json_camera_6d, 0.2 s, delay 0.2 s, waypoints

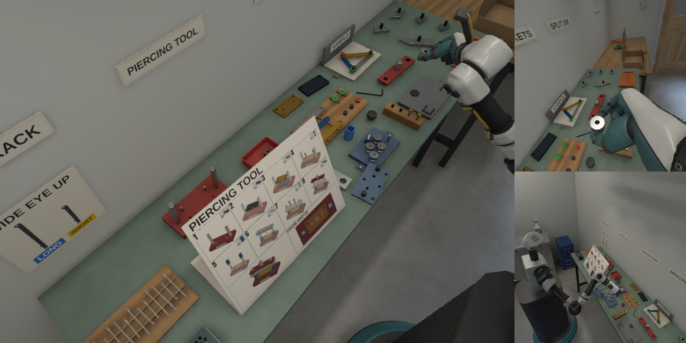R 455 -318 980, -51 1 86, 68 -61 41, 11, tips 15 30 124, 15 66 125, 7 45 63, -10 43 56, -22 41 51. Base. Camera 917, -2 -58 -82
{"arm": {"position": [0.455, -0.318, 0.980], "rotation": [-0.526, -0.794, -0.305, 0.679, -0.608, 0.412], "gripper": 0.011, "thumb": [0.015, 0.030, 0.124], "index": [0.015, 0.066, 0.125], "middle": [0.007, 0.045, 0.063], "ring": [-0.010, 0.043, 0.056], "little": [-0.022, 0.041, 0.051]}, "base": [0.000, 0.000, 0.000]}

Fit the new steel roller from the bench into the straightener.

{"arm": {"position": [0.453, -0.306, 0.987], "rotation": [-0.525, -0.794, -0.307, 0.680, -0.608, 0.411], "gripper": 0.000, "thumb": [0.016, 0.041, 0.121], "index": [0.016, 0.056, 0.122], "middle": [0.007, 0.045, 0.063], "ring": [-0.010, 0.042, 0.056], "little": [-0.021, 0.041, 0.051]}, "base": [0.000, 0.000, 0.000]}
